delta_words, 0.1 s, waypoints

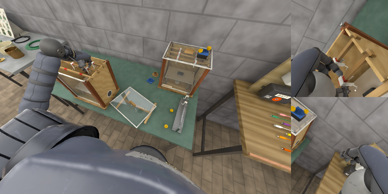R 491 145 219, 0 100 0, 36 0 93, 96, tips 15 -12 123, 21 106 124, 4 106 125, -13 107 122, -28 104 102. L -360 397 480, -29 95 14, -40 1 -92, 12, tips 14 -28 125, 15 -65 125, 7 -45 63, -10 -43 56, -22 -42 51. Base. Head 21 56. Camera 1418, 0 83 55, 100 0 0

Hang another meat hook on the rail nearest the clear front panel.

R right 1t500500500 L right 0 open 1t500500500i500500500m500502507r500501504l501502505 B500500500 E499500
